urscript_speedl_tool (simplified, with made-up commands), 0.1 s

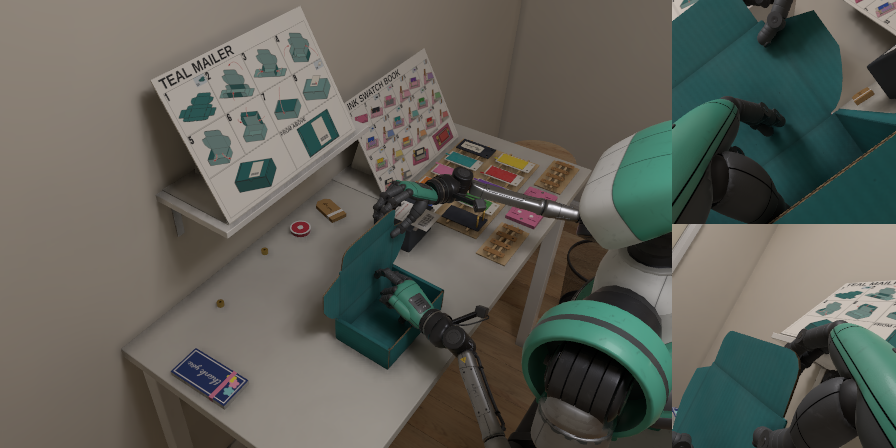R 102 899 1066, -69 49 -53, -47 -86 -18, 56, tips 17 11 124, 23 83 125, 6 82 125, -10 40 66, -21 39 59. L 113 1055 992, -45 68 58, 41 73 -54, 96, tips 14 10 123, 24 -106 124, 6 -106 125, -10 -40 66, -21 -39 59. Base. Camera 1112, -1 64 76, 100 1 0

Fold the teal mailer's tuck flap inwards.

right: speedl(in_tool([0.016, -0.004, -0.002, -0.19, -0.29, -0.54]), a=5)
right: rq_move(108)
right: set_thumb([0.000, 0.000, 0.000])
right: set_index([0.000, 0.000, 0.000])
right: set_middle([0.000, 0.000, 0.000])
right: set_ring([0.000, 0.000, 0.000])
right: set_little([0.000, 0.000, 0.000])
left: speedl(in_tool([0.000, 0.000, 0.000, 0.00, 0.00, 0.00]), a=5)
left: rq_move(0)
left: set_thumb([0.001, -0.014, 0.006])
left: set_index([0.000, 0.000, 0.000])
left: set_middle([0.000, 0.000, 0.000])
left: set_ring([0.000, 0.000, 0.000])
left: set_little([0.000, 0.000, 0.000])
set_base([0.000, 0.000, 0.00])
